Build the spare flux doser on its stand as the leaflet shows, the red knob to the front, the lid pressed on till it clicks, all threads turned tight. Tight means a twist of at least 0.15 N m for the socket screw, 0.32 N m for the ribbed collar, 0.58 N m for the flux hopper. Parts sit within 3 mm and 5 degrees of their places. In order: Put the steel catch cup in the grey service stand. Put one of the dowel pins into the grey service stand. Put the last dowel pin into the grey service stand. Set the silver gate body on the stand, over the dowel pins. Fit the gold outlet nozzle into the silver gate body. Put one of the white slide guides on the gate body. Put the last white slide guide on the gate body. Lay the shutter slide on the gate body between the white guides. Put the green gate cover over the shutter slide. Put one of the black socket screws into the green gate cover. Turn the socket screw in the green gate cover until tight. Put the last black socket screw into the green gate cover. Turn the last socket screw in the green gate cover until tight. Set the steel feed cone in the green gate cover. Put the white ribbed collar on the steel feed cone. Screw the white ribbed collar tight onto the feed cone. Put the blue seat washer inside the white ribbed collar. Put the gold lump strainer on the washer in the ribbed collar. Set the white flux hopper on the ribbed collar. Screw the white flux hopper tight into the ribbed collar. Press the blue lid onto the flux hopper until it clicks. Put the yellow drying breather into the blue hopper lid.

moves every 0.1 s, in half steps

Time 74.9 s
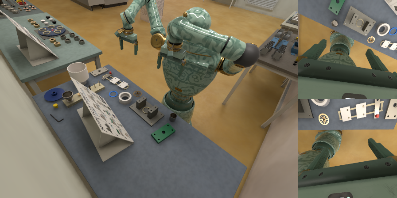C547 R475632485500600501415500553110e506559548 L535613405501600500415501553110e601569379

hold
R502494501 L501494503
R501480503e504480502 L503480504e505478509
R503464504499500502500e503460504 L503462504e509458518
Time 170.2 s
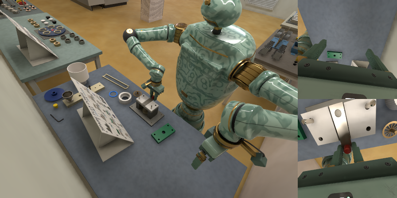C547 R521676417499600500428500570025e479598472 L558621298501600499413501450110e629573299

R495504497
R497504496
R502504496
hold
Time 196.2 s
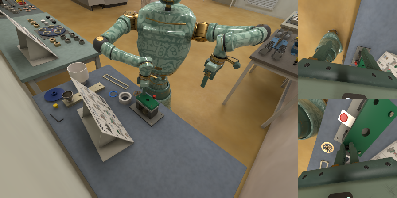C547 R504668420500600500487500401012e439604450 L586621398501600501429501429081e647568436

R498502501500616500500
R499502503502614499500
R499502503502616499500
R499502503502616499500e503482497
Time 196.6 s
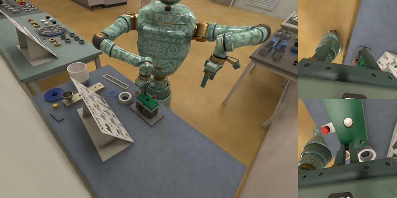C547 R504668420500600500425500434012e439598449 L586621398501600501429501429081e647568436

R499502503500614500500
R499502503500616500500
R499502503502616499500
R499502503502616499500
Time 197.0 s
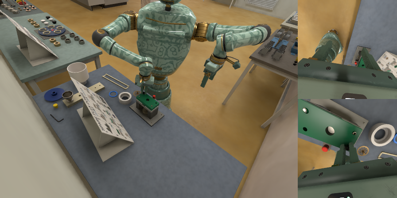C547 R504668420500600500402500522012e440593448 L586621398501600501429501429081e647568436

R499502503502612499500
R499502503502604499500
R501502502500590500500
R501502502500554500500
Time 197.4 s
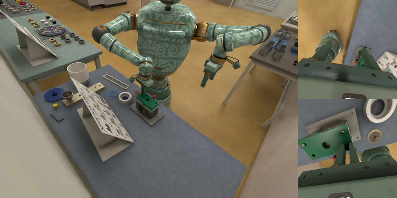C547 R504669420500600500439500579012e442588448 L586621398501600501429501429081e647568436

R501502502500522500500
hold
hold
R501502502500500500512
hold
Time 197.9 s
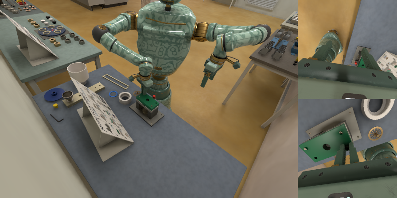C547 R504669420500600500442500582012e442587447 L586621398501600501429501429081e647568436

hold
hold
R501498502500492500500
R501498502500460500500
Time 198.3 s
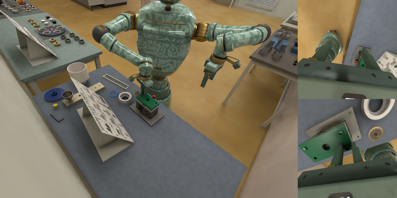C547 R504669420500600500442500581024e442587447 L586621398501600501429501429081e647568436

R500498500500424500500
R498498501500400500500
R498498501500390500500
R501498502500384500500e493532504
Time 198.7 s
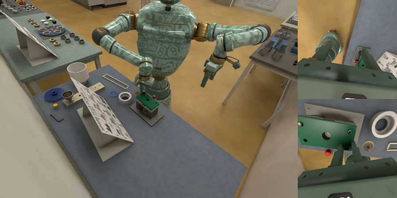C547 R504669420500600500408500538024e441591448 L586621398501600501429501429081e647568436

R501498502500384500500
R500498500500386500500
R500498500500386500500
R500498500500384500500
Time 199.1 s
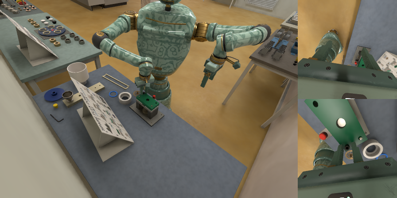C547 R504668420500600501415500448024e440597449 L586621398501600501429501429081e647568436

R500498500498384501500
R501498502498384501500
R501498502500386500500
R500496500500384500500
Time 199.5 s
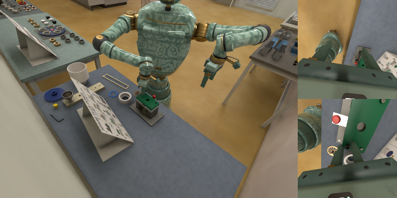C547 R504668420500600501480500402024e439602450 L586621398501600501429501429081e647568436

R500498500500384500500e498532507
R501498502500386500500
R501500502500384500500
R500498500497386499500
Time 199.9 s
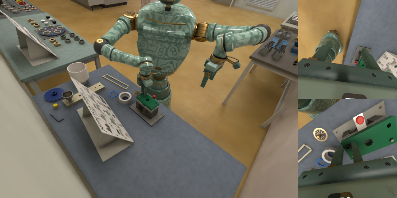C547 R504667420500600501560501420024e439608451 L586621398501600501429501429081e647568436

R500498500497386499500
R499498503500384500500
R501498502500386500500
R500498500500386500500
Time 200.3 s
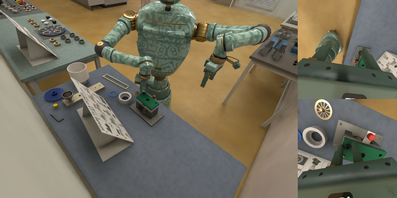C547 R504667420500600501599500490024e439612452 L586621398501600501429501429081e647568436

R500498500500386500500e505530509
R501498502500386500500
R501498502499386498500
R501498502497396499500
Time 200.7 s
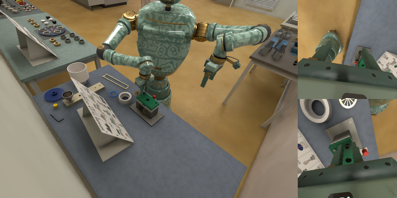C547 R504667420500600501582500558024e441618454 L586621398501600501429501429081e647568436

R500498500498410501476
R500498500500444500500
hold
hold
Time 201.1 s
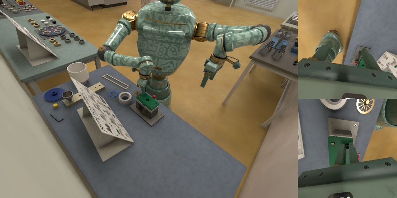C547 R504667420500600500541500591011e441620455 L586621398501600501429501429081e647568436

R501500502500506500500
R501500502500540500500
R501500502500576500500
R501500502500602500500e494482494
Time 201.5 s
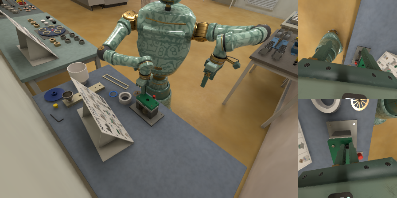C547 R504667420500600500564500577010e441618454 L586621398501600501429501429081e647568436

R500500500500612500500
R500500500500616500500
R500500500500614500500
R500500500501614502500
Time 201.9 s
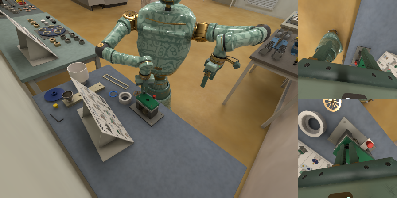C547 R504667420500600500600500506010e439613453 L586621398501600501429501429081e647568436

R500500500501616502500
R498500501500616500500e499480496
R498500501500616500500
R498500501500614500500
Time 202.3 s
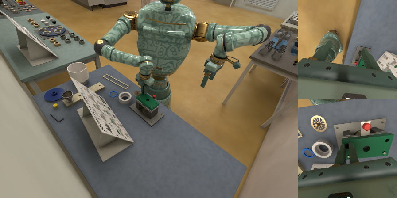C547 R504667420500600500572500431010e439608451 L586621398501600501429501429081e647568436

R498500501500614500500
R498500501500614500500
R498500501501616502500
R498500501503616501500
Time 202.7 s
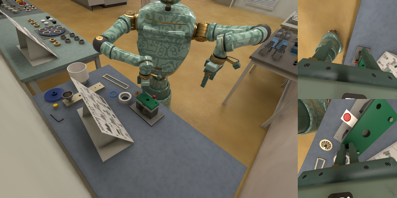C547 R504667420500600500498500400010e439602450 L586621398501600501429501429081e647568436

R499500503502616499500
R499500503500616500500
R499500503500616500500
R499500503503614501500e504478494
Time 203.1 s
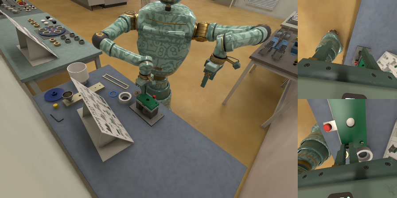C547 R504667420500600500424500435010e439596449 L586621398501600501429501429081e647568436

R499500503503614501500
R499500503500614500500
R499500503500616500500
R499500503500614500500
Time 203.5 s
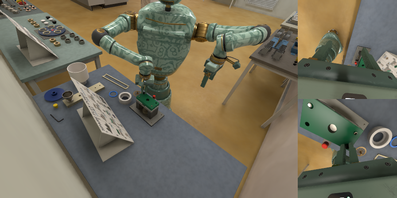C547 R504667420500600500401500512010e440591448 L586621398501600501429501429081e647568436

R499500503502612499500
R499500503502606499500
R499500503501588502500
R501500502501554502500
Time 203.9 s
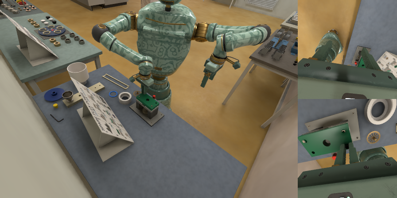C547 R504667420500600500435500576010e442586447 L586621398501600501429501429081e647568436

hold
R501500502500504500500
hold
hold
R501500502500500500513
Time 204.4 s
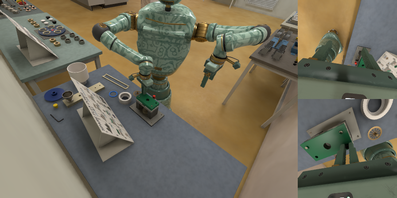C547 R504667420500600500442500582010e443585447 L586621398501600501429501429081e647568436

hold
hold
hold
R500498500500492500500
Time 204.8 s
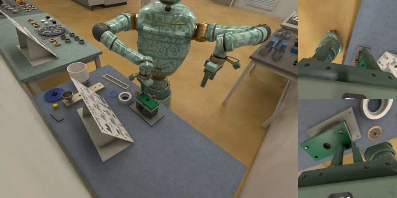C547 R504667420500600500442499582023e443585447 L586621398501600501429501429081e647568436

R500498500500460500500
R498498501500424500500e490526503
R499500503500398500500
R501500502500390500500
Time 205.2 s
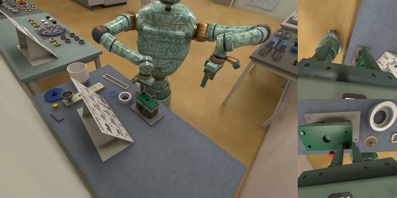C547 R504667420500600500412499547023e441589448 L586621398501600501429501429081e647568436

R501500502500386500500
R500500500500386500500
R500500500500384500500
R500498500500386500500
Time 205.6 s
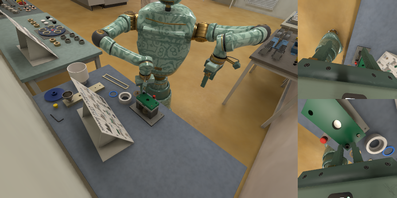C547 R504667420500600500406500467023e440594449 L586621398501600501429501429081e647568436

R500498500500386500500
R501500502500384500500
R501500502500384500500
R501500502500386500500
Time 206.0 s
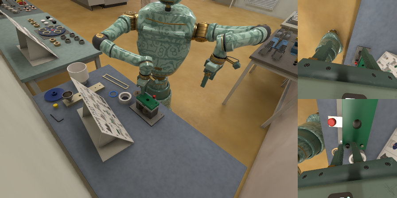C547 R504667420500600501461501408023e439600449 L586621398501600501429501429081e647568436

R500498500499386498500
R500500500499386498500e499532509
R498500501498386501500
R499500503498386501500
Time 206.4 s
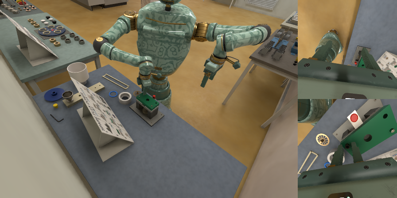C547 R504667420500600501532501405023e439606451 L586621398501600501429501429081e647568436

R501500502500384500500
R500498500500384500500
R500500500500384500500
R501500502497386499500e502532508
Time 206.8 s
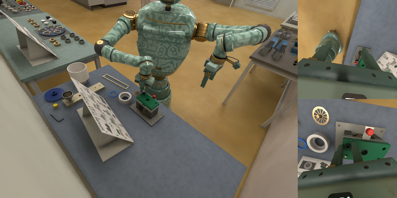C547 R504667420500600501595501470023e439610452 L586621398501600501429501429081e647568436

R501500502499386498500
R500498500500384500500
R500498500498384501500
R501500502500386500500
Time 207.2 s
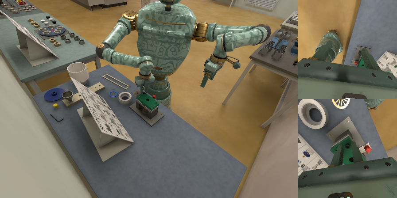C547 R504667420500600500587500550023e440616453 L586621398501600501429501429081e647568436

R501500502500396500500e507530508
R500500500500410500477
R501500502499444498500
hold
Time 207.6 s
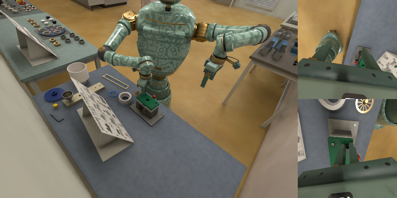C547 R504667420500600500542500591011e441621455 L586621398501600501429501429081e647568436

hold
R501500502500508500500
R501500502500540500500
R501500502500576500500
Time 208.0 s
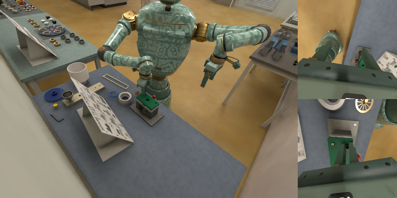C547 R504667420500600500551500586010e441620455 L586621398501600501429501429081e647568436

R501500502501602502500
R500500500501610502500
R500500500500614500500
R500500500500616500500e494480496
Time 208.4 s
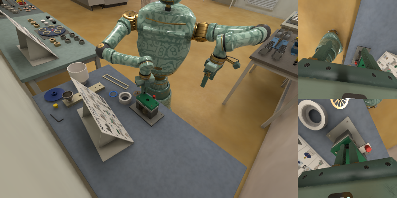C547 R504667420500600500596500527010e440614453 L586621398501600501429501429081e647568436

R498500501500616500500
R498500501500614500500
R498500501500616500500
R498500501501616502500
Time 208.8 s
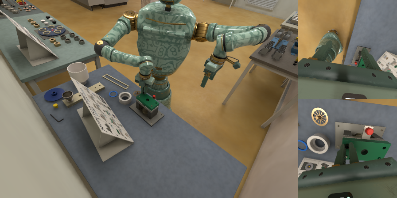C547 R504667420500600500585500447010e439609452 L586621398501600501429501429081e647568436

R498500501503616501500
R498500501500616500500
R498498501500616500500e501478496
R498498501501616502500
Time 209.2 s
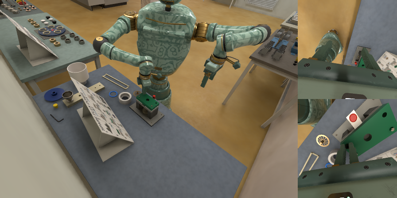C547 R504667420500600500518500402010e439604450 L586621398501600501429501429081e647568436

R499498503501616502500
R499500503500614500500
R499500503500616500500
R499498503502616499500
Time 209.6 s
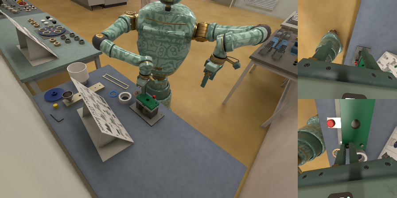C547 R504667420500600500439500421010e439598449 L586621398501600501429501429081e647568436

R499498503502614499500
R499498503502616499500
R499498503501616502500e505478496
R499498503501614502500
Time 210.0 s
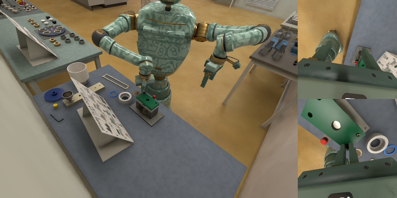C547 R504667420500600500400500491010e440593448 L586621398501600501429501429081e647568436

R499498503500614500500
R499498503502614499500
R499498503502604499500
R499498503500588500500
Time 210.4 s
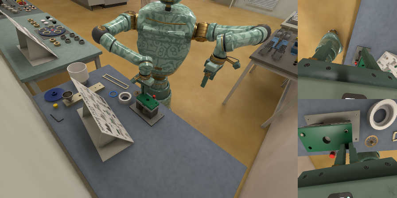C547 R504667420500600501424500565010e442588448 L586621398501600501429501429081e647568436

R501498502500554500500
hold
hold
hold
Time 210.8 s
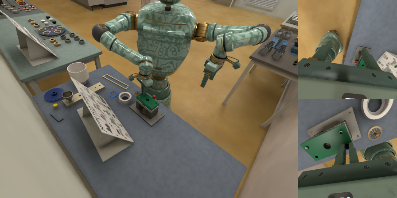C547 R504667420500600500442500582010e442586448 L586621398501600501429501429081e647568436

R501498502500500500513
hold
hold
hold
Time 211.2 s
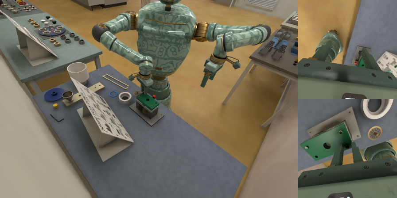C547 R504667420500600500442500582023e442586448 L586621398501600501429501429081e647568436

R498500501500478500500
R498500501500440500500
R500500500500410500500
R501500502500394500500
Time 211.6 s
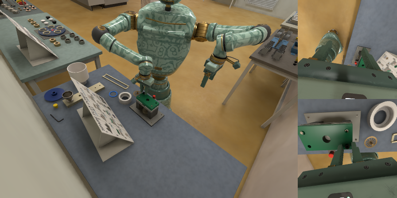C547 R504667420500600501412500547023e441588448 L586621398501600501429501429081e647568436

R501500502498388501500
R501500502498386501500
R500498500500384500500
R500498500500384500500
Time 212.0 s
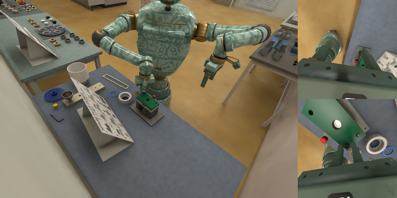C547 R504667420500600501406500467023e440594449 L586621398501600501429501429081e647568436

R500500500500386500500
R501500502500384500500
R501500502500384500500e497532505
R500500500498384501500
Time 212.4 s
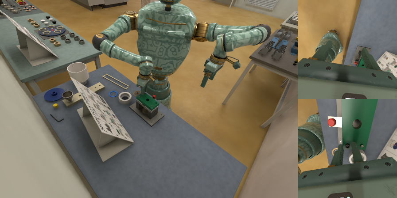C547 R504667420500600501461501408023e439599450 L586621398501600501429501429081e647568436

R498500501498384501500
R501498502500386500500
R501500502500386500500
R500500500500386500500
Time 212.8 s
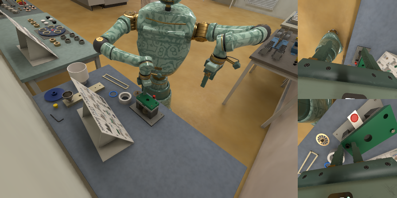C547 R504667420500600501541501409023e439605451 L586621398501600501429501429081e647568436

R498500501500386500500
R501498502499384498500
R501498502497384499500e501532508
R500500500498386501500
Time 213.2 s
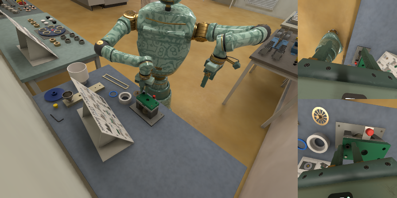C547 R504667420500600500595500469023e439610452 L586621398501600501429501429081e647568436

R500500500498384501500
R500500500500384500500
R501500502500384500500
R501500502500386500500e507530508
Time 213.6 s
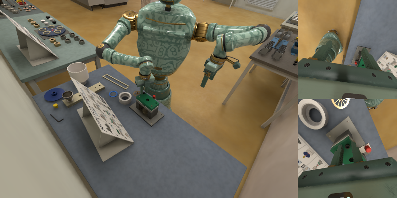C547 R504667420500600500587500549023e440615453 L586621398501600501429501429081e647568436

R501500502500390500500
R500500500500400500500
R500500500500428500477
R500498500500464500500
